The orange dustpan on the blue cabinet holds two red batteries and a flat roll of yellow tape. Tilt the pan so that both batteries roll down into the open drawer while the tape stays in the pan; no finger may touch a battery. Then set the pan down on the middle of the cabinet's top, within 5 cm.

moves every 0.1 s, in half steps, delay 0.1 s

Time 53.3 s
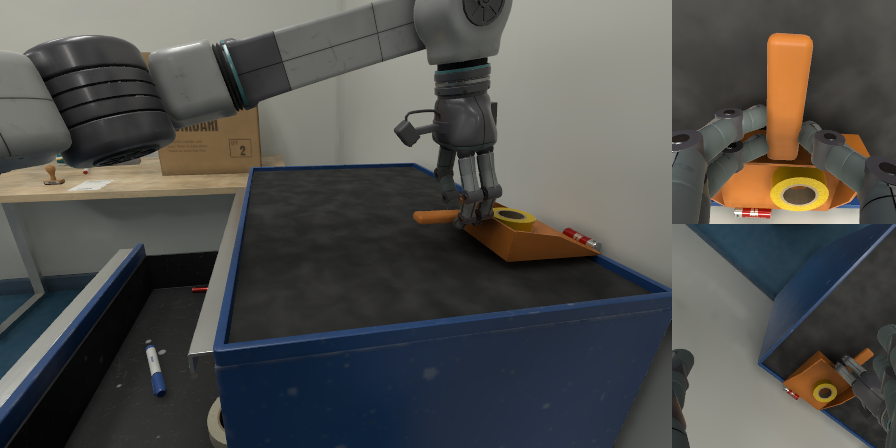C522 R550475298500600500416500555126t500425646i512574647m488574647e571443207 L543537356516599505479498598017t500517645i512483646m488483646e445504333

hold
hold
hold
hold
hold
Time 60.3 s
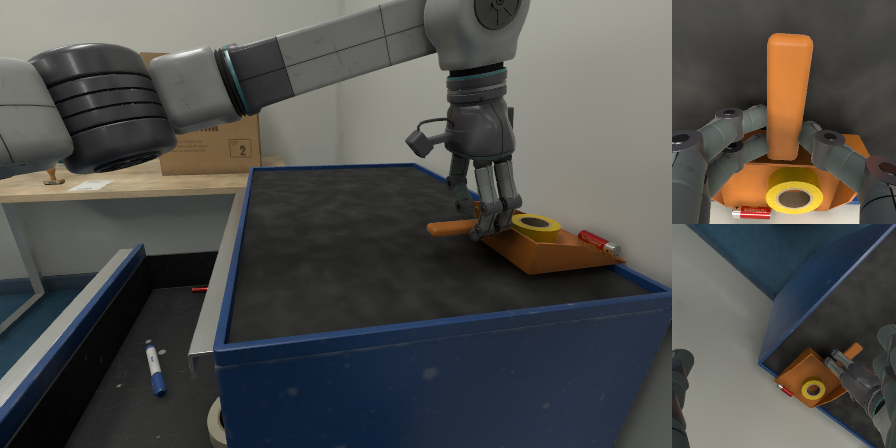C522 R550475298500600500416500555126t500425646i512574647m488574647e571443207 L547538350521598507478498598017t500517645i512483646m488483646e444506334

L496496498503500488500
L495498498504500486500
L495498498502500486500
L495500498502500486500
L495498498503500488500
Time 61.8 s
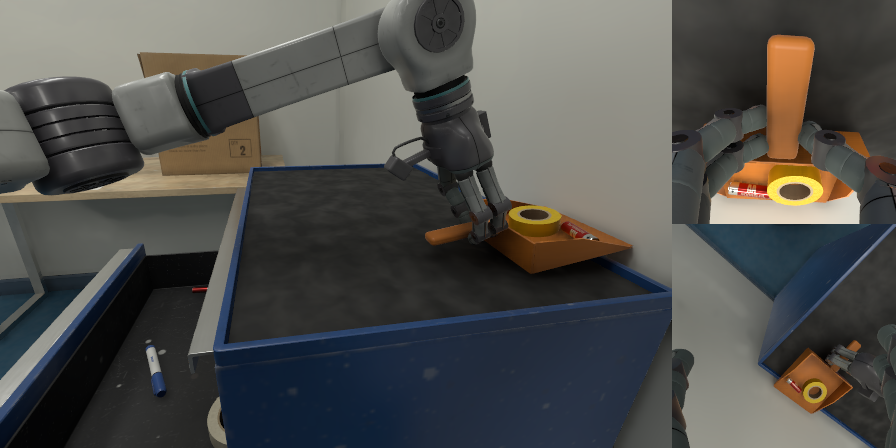C522 R550475298500600500416500555126t500425646i512574647m488574647e571443207 L546539350540591510478498598017t500517645i512483646m488483646e433512338

L496498498502500490500
hold
L498498499500500496500
hold
L499498497501500498500
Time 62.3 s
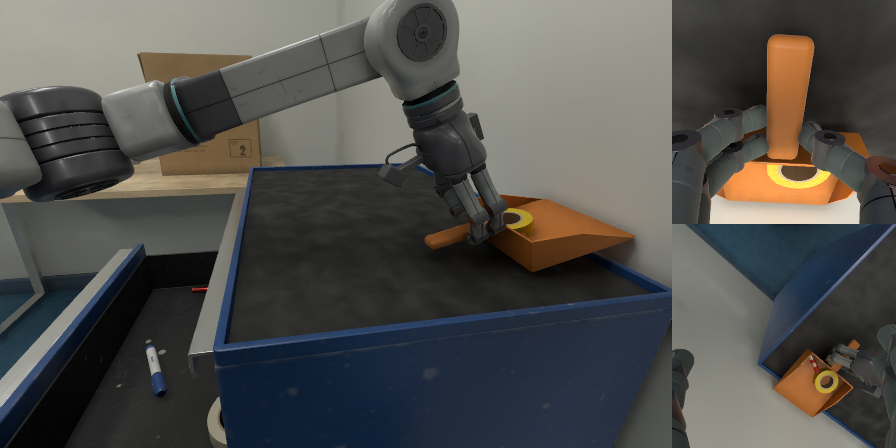C522 R550475298500600500416500555126t500425646i512574647m488574647e571443207 L546540350545588511478499598017t500517645i512483646m488483646e429514338

hold
hold
hold
L494492499496502494500
L490486502491502485500
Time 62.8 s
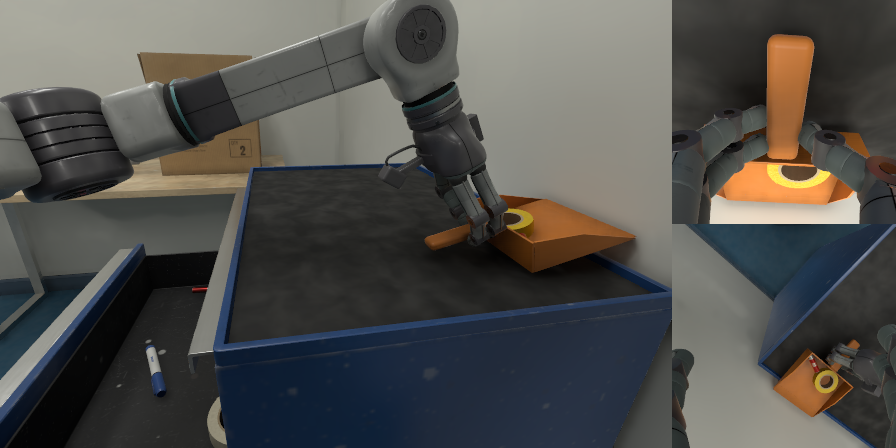C522 R550475298500600500416500555126t500425646i512574647m488574647e571443207 L546540350546588511478499598017t500517645i512483646m488483646e429514338

L483482508486504476500
L477478507484508471500
L473478508483510469500
L473478508483510469500
L474480510483510469500
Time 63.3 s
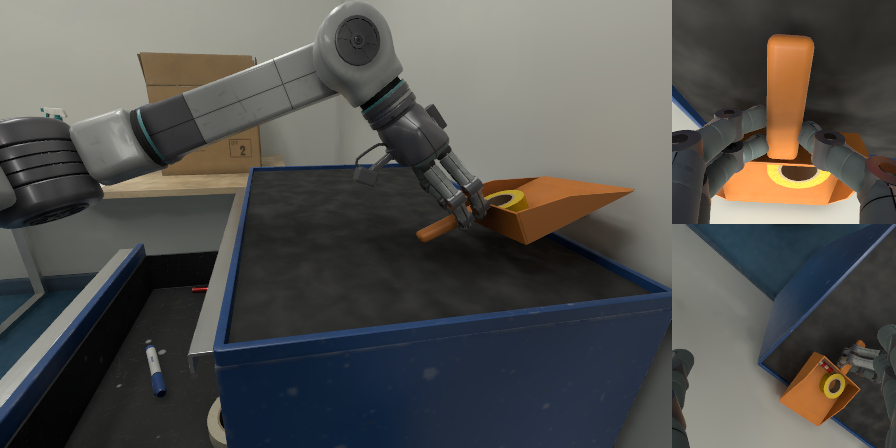C522 R550475298500600500416500555126t500425646i512574647m488574647e571443207 L541535352565576497486516598017t500517645i512483646m488483646e418522339

L473482508483510469500
L473486506489508475500
L474490504493504482500
L476492500
L475496498499500497500
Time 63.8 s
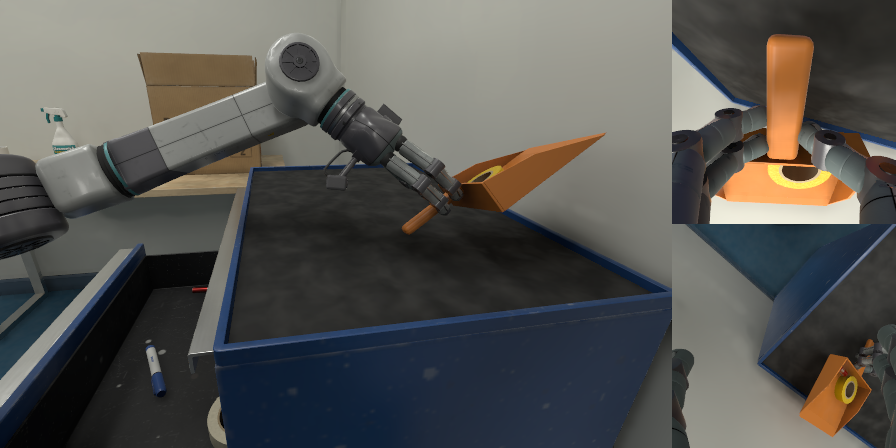C522 R550475298500600500416500555126t500425646i512574647m488574647e571443207 L535532354579559485497528596017t500517645i512483646m488483646e406532337

L475496498
L477496497500498500500
L477494497502494505500
L476492496503492512500
L477490492506492522500
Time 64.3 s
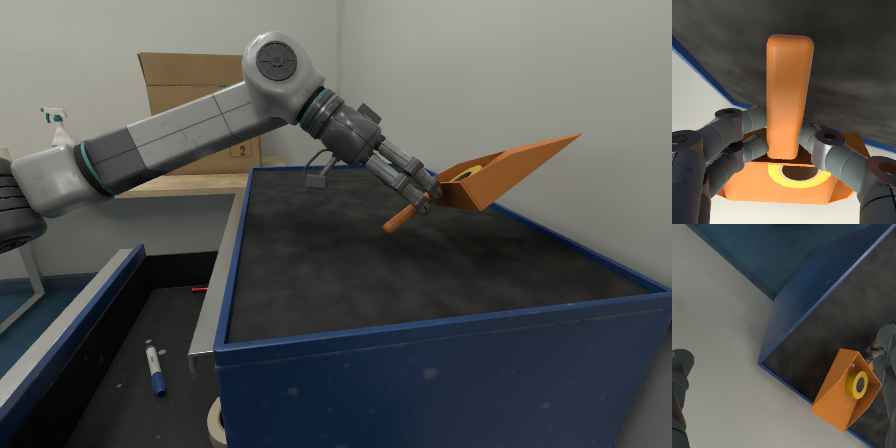C522 R550475298500600500416500555126t500425646i512574647m488574647e571443207 L529531354578561488494528596017t500517645i512483646m488483646e400532336

L480488491506490531500
L482486492509488535500
L484486493510488537500
L487486490512490538500
L491488491510492537500
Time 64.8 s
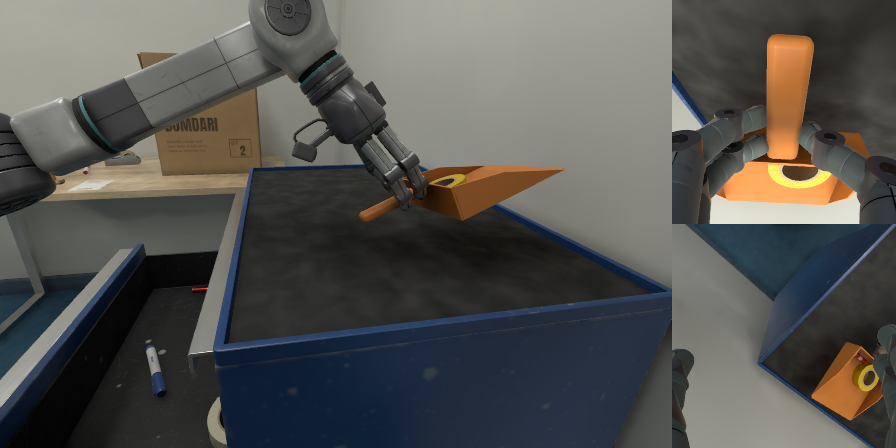C522 R550475298500600500416500555126t500425646i512574647m488574647e571443207 L523530353558582499478517596017t500517645i512483646m488483646e403521339

L492488492511494535500
L496490494510494533500
L498492495508496526500
L498492495505498518500
hold
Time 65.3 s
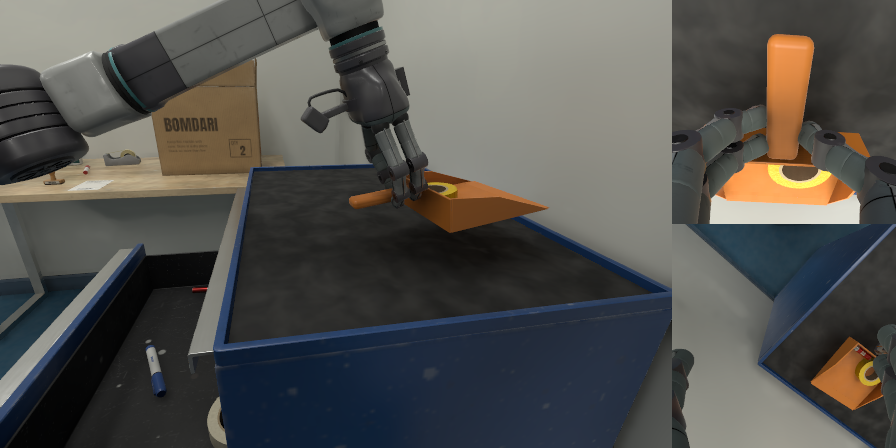C522 R550475298500600500416500555126t500425646i512574647m488574647e571443207 L521528352533594509470501595017t500517645i512483646m488483646e415510340

hold
L499498497500500500500
hold
L499496497
L491494496500496500500
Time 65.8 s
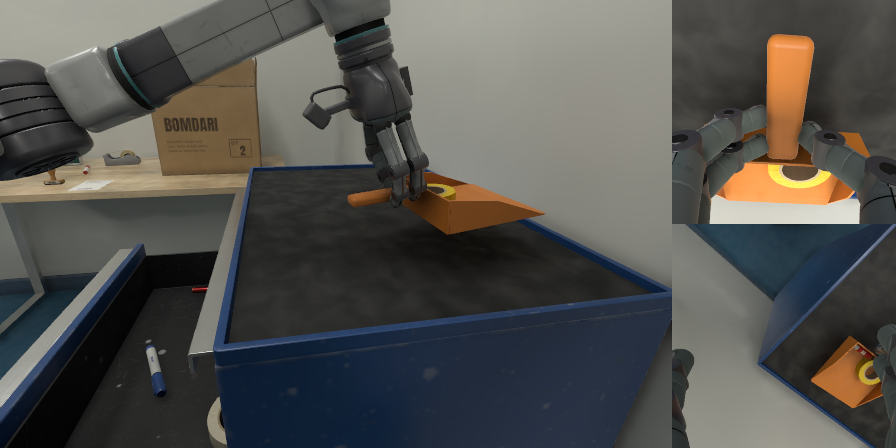C522 R550475298500600500416500555126t500425646i512574647m488574647e571443207 L521528352530595509470500595017t500517645i512483646m488483646e416508340

L478490495500492500500
L460488496500486500500
L441488496499478502500
L424490495499472502500
L416490493499468502500
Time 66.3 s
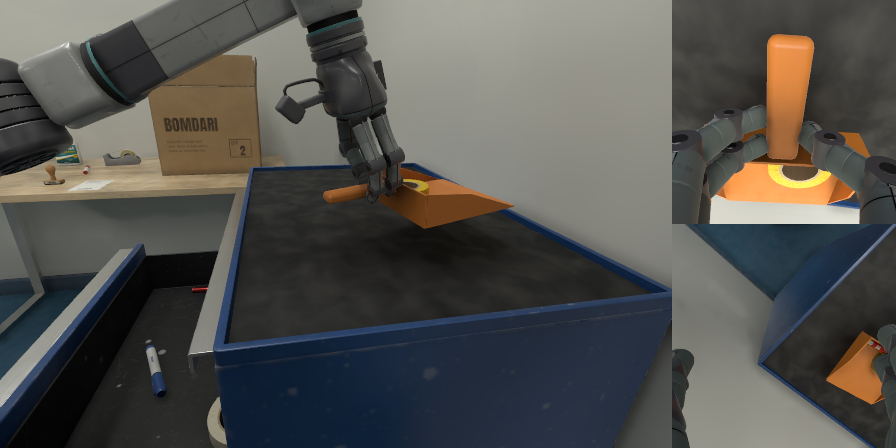C522 R550475298500600500416500555126t500425646i512574647m488574647e571443207 L511527351528595513458500591017t500517645i512483646m488483646e410508341

L408492494499464502500
L404494495499462502500
L404496495500462500500
L404496495500462500500
L406496495500462500500
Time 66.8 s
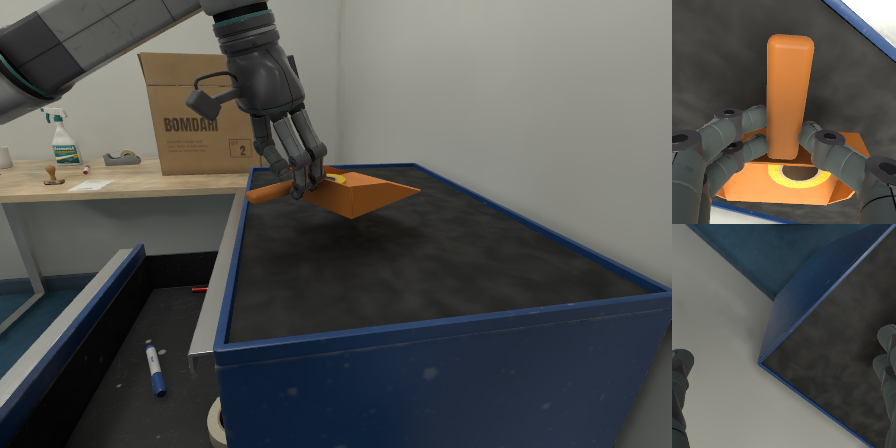C522 R549475298500600500416500555126t500425646i512574647m488574647e571443207 L484526350522595521428501570017t500517645i512483646m488483646e386508337

L407496498499462502500
L409498499499462502500
L409496499500462500500
L410496500502462501500
L410496502501462503500
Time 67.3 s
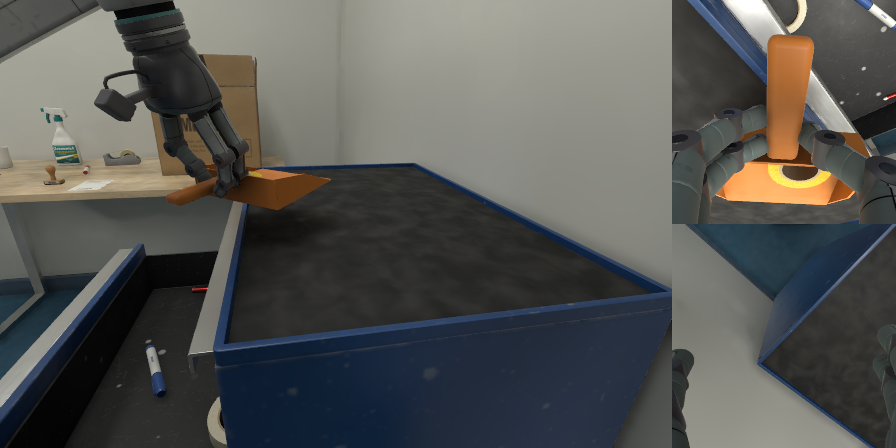C522 R549475298500600500416500555126t500425646i512574647m488574647e571443208 L462526351514595527410501544017t500517645i512483646m488483646e370507330

L410496502499462502500
L411498502500462500500
L415510504500464500500
L419524506500466500500
L430548506500470500500
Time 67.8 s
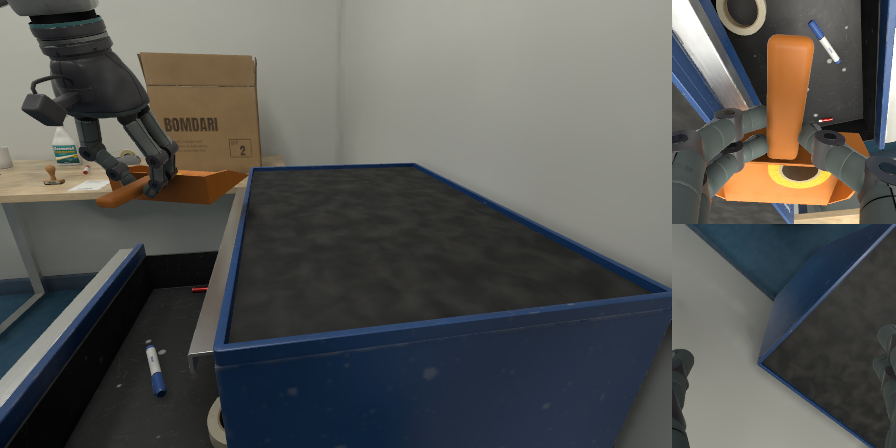C522 R549475298500600500416500555126t500425646i512574647m488574647e571443208 L438528352504595530401500512017t500517645i512483646m488483646e352505317

L441572505500474500500
L457592503501480503500
L474602499501488503500
L489608500i500526488m500527487
L497610497
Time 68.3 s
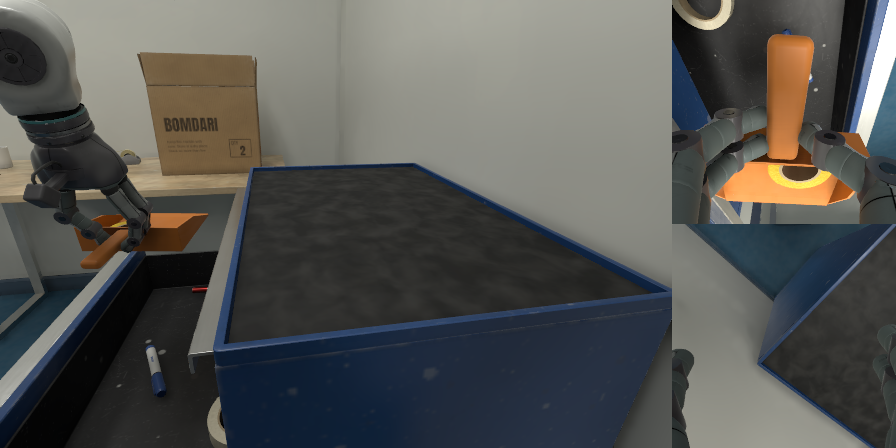C522 R549475298500600500416500555126t500425646i512574647m488574647e571443208 L426551354497595530400499493017t500517645i512483646m488483646e341502303

L499610497501500498500
L500610496
L500604496
L502606496
L501598498
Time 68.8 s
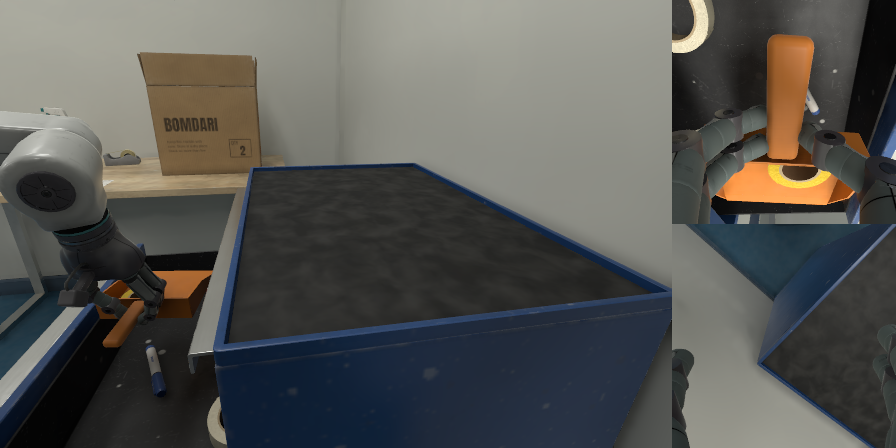C522 R549475298500600500416500555126t500425646i512574647m488574647e571443208 L426584354498595530400500493017t500517645i512483646m488483646e341505305

L502590496
L499574497
L499562497
L501538498
L502524496
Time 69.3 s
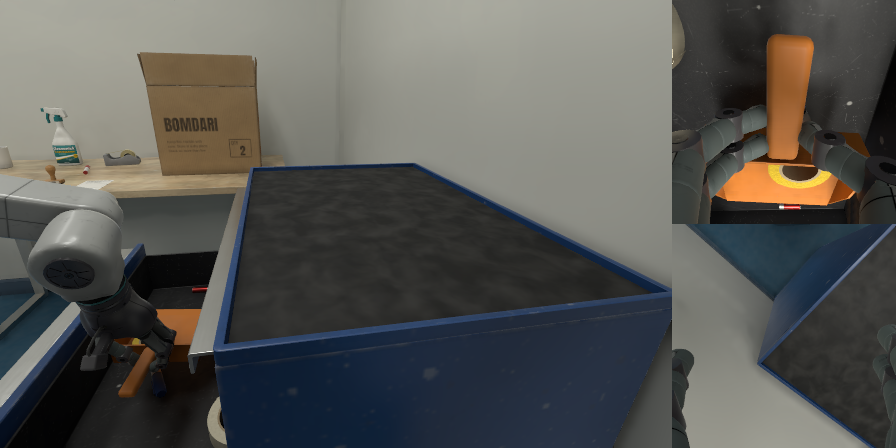C522 R549475298500600500416500555126t500425646i512574647m488574647e571443208 L426602354498595530400500493017t500517645i512483646m488483646e344510308

hold
L501500498
L501496498
hold
hold
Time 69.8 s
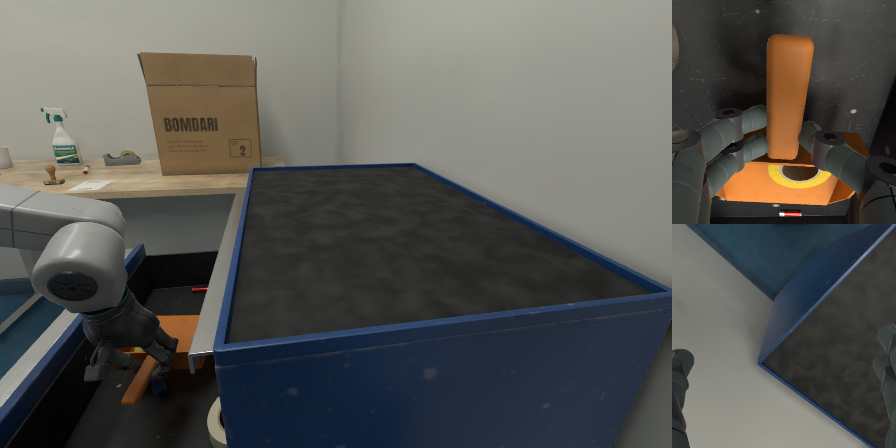C522 R549475298500600500416500555126t500425646i512574647m488574647e571443208 L426605354498595530400500493017t500517645i512483646m488483646e345511309

hold
L501494498
L503494499
hold
hold
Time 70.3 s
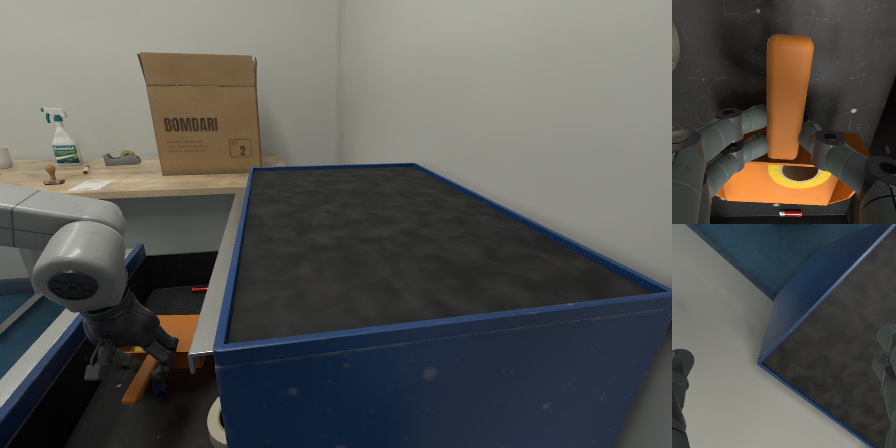C522 R549475298500600500416500555126t500425646i512574647m488574647e571443208 L426605354498595530400500493017t500517645i512483646m488483646e345511309

hold
L498492499495500496500
L496490500488500488500
L494488504483500484500
L490488507480500480500
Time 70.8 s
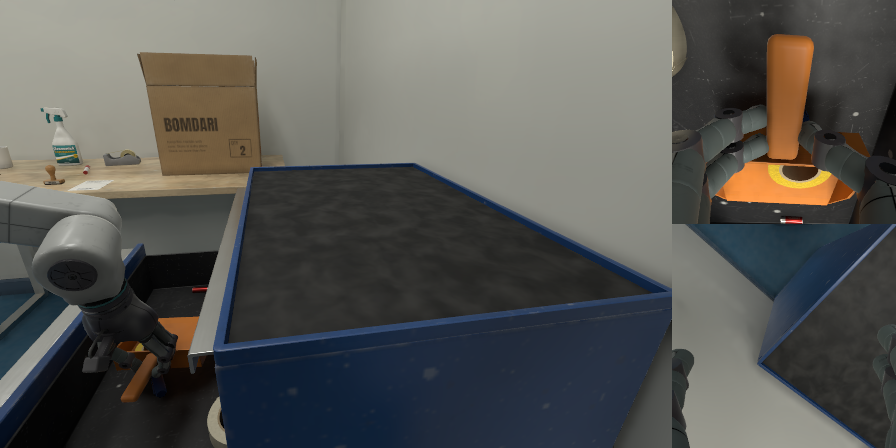C522 R549475298500600500416500555126t500425646i512574647m488574647e571443208 L426604354503597524400505493017t500517645i512483646m488483646e344510308

L492488508480500480500
L492488508482498481500
L496490505487498485500
L495492502491498491500
L498494499495500496500
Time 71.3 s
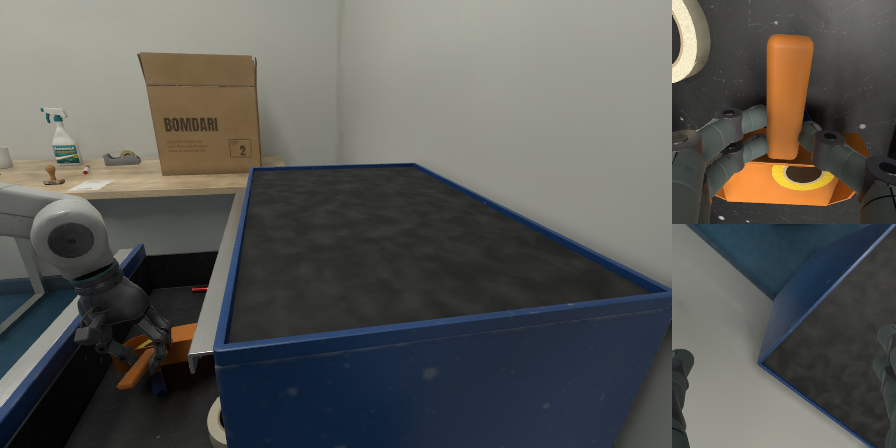C522 R549475298500600500416500555126t500425646i512574647m488574647e571443208 L424602356518598509402519490017t500517645i512483646m488483646e341506305

hold
hold
hold
hold
L503500493509500509500
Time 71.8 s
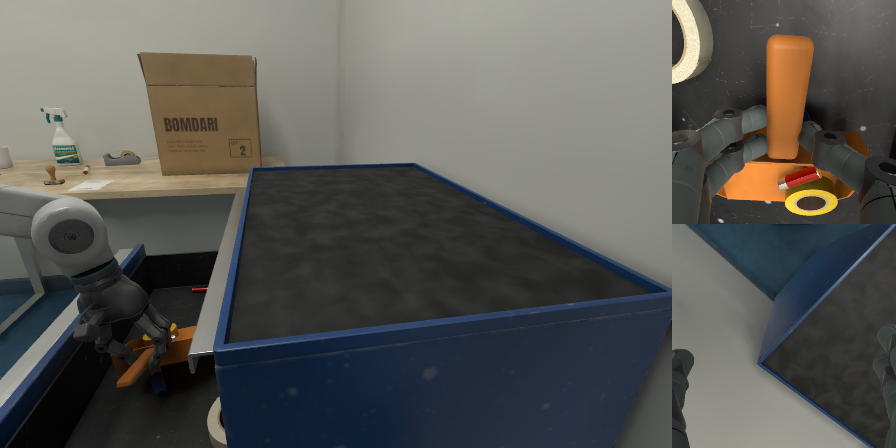C522 R549475298500600500416500555126t500425646i512574647m488574647e571443208 L424602356519598507402520490017t500517645i512483646m488483646e341506304

L507502490516502518500
L512504488523502523500
L511504490523502523500
L509502491520502520500
L506500492515500515500
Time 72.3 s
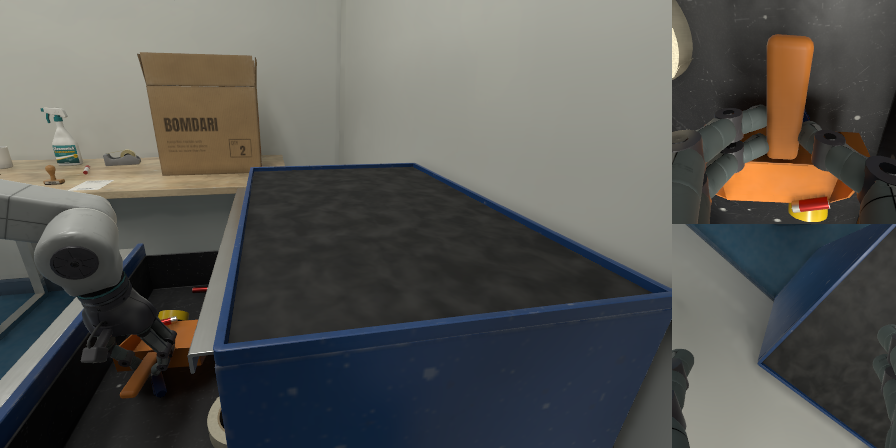C522 R550475298500600500416500555126t500425646i512574647m488574647e571443208 L426604355504598522400505493017t500517645i512483646m488483646e343509307

hold
L502498496503500503500
hold
hold
hold
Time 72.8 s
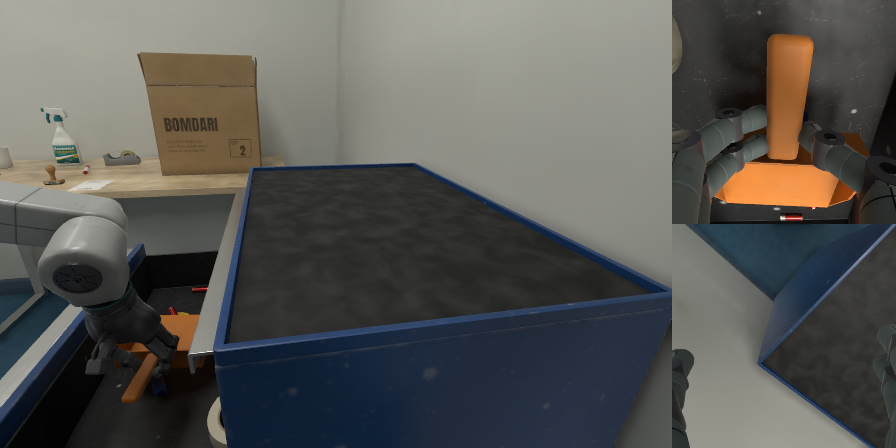C522 R549475298500600500416500555126t500425646i512574647m488574647e571443208 L426604354498596527400500493017t500517645i512483646m488483646e345511309

hold
L501482498
L501464498498500499500
L498436499
L498416499
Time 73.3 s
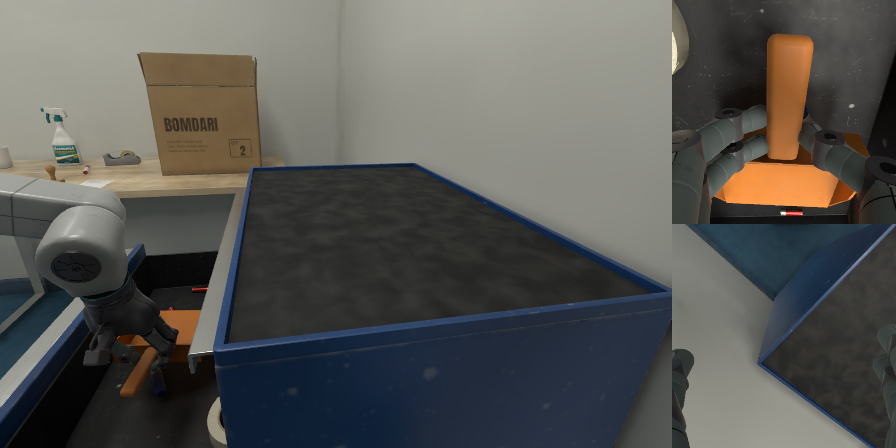C522 R549475298500600500416500555126t500425646i512574647m488574647e571443208 L426598354499597526400501493017t500517645i512483646m488483646e344509308

L500400500498500499500
L501392498
L501388498
L501386498
L501386498
